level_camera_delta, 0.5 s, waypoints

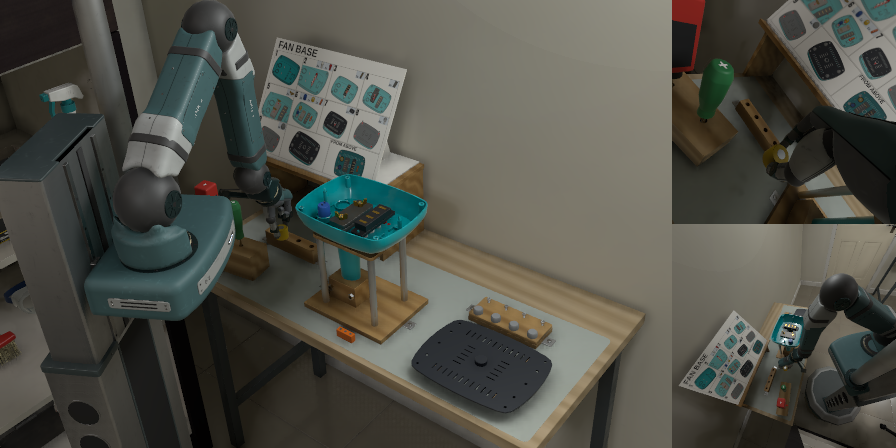R -208 1043 1611, 0 100 0, 40 0 92, 14, tips 16 27 124, 15 68 125, 7 45 63. Base. Camera 1194, -4 54 84, 100 7 0

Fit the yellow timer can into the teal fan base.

R581334490495519503486t502526491i504474491m500500500 B500500500
